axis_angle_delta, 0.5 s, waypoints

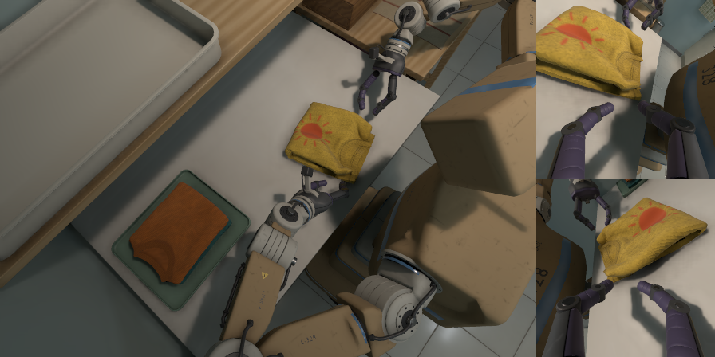R 327 -154 50, -16 81 -56, 82 -20 -53, 34, tips 0 -26 146, 0 25 147. L 278 96 50, -6 -78 -63, -83 -31 46, 34, tips 0 26 146, 0 -25 147. Base. Camera 194 380 826, 27 -24 -93, -78 -63 -6

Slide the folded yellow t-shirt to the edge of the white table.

right position: 0.1 -0.3 0.0; rotation: -0.98 0.20 0.00 1.1; gripper: 3.4; thumb: 0.0 0.0 0.0; index: 0.0 0.0 0.0
left position: -0.1 0.3 0.0; rotation: 0.98 0.20 0.00 1.4; gripper: 3.4; thumb: 0.0 0.0 0.0; index: 0.0 0.0 0.0
base: 0.0 0.0 0.0
